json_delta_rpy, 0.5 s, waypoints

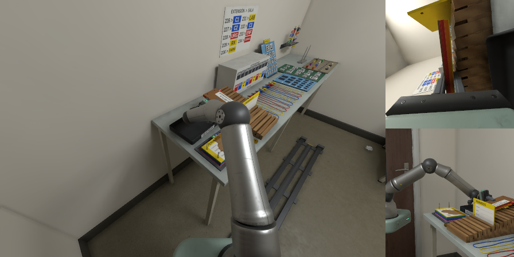R 786 4 116, 69 -72 -1, 14 14 -98, 17. Base. Head 0 42. Camera 16 150 588, 74 0 -67, 0 -100 0

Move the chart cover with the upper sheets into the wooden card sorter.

{"arm": {"position": {"x": 0.1, "y": 1.3, "z": -6.0}, "rotation": {"roll": -0.5, "pitch": 0.0, "yaw": 0.0}, "grip": 0.35}, "base": {"forward": 0.2, "left": -0.1, "turn_left": 0.0}}
